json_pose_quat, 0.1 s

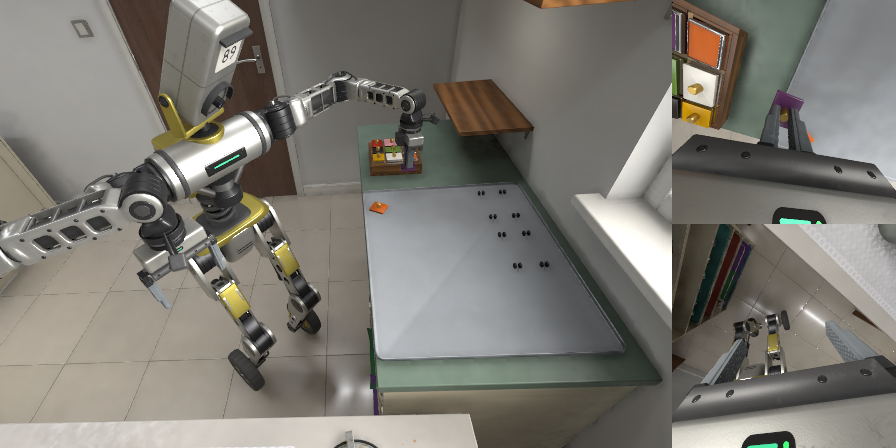R 319 -244 242, 0 0 -100, 0 -100 0, 110. L 318 517 114, 0 -1 -100, 78 -62 1, 13. Base. Camera 839 -335 753, -54 51 -67, 74 67 -8
{"right": {"position": [0.319, -0.244, 0.242], "rotation": [0.000, -1.000, 0.000, 0.000], "gripper": 0.110}, "left": {"position": [0.318, 0.517, 0.114], "rotation": [0.005, 0.901, 0.434, 0.000], "gripper": 0.013}, "base": [0.000, 0.000, 0.000]}

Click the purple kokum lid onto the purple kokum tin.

{"left": {"position": [0.290, 0.576, 0.114], "rotation": [0.001, 0.901, 0.434, 0.001], "gripper": 0.000}}
